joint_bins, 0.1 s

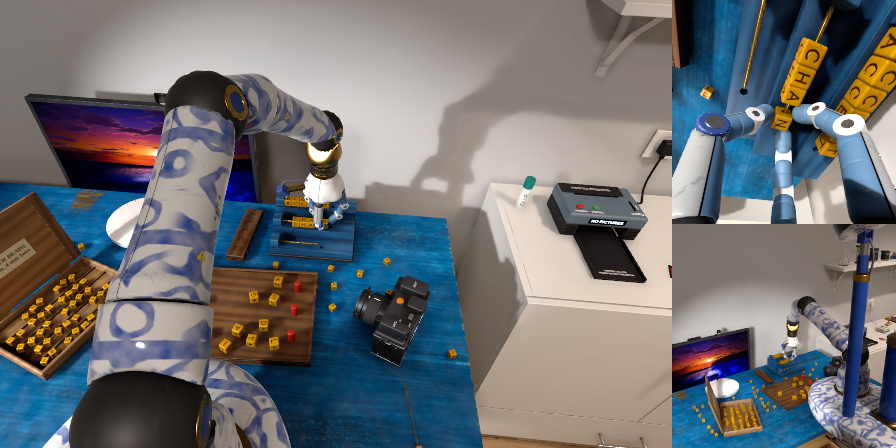R joints -6 61 -29 72 34 51 -20, 646 -107 73, 8 -1 -100, 98 -17 8, 21, tips 0 -19 146, 16 9 147, -16 9 147. Torso joints 589. Base. Camera -78 -167 731, 73 3 -68, 7 -100 3

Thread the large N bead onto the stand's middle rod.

128 128 128 128 128 128 128 42 128 128 128 128 128 128 128 128 128 128 128 128 128
